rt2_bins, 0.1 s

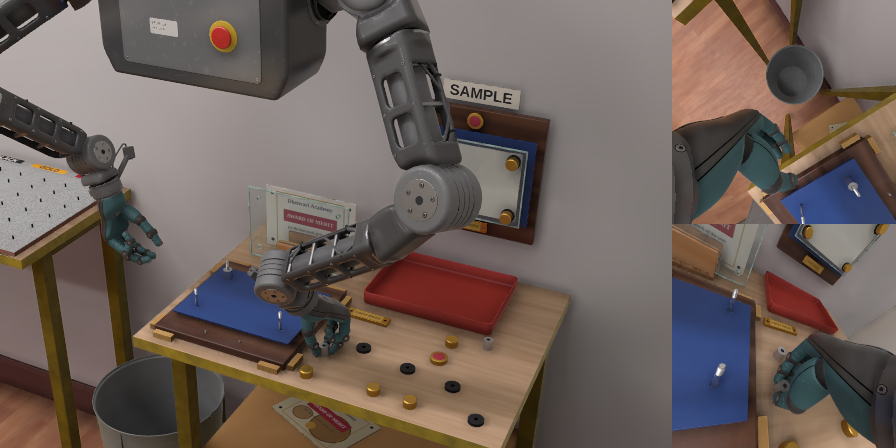R 33 -172 16, 0 0 -100, 86 -50 0, 11, tips 15 32 124, 24 58 126, 6 59 125, -10 40 65. L 89 240 94, -1 -86 -50, 1 -50 86, 30, tips 15 -24 125, 24 -69 125, 6 -70 126, -10 -40 66. Base. Camera -1231 -764 1025, 80 36 -47, 42 -91 1

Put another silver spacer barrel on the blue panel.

0 128 128 130 128 128 128 255 128 128 128 128 128 128 128 127 127 128 128 128 128 128 128 128 128 128 175 128 128 128 128 128 128 128 128 128 128 128 128 128 128 128
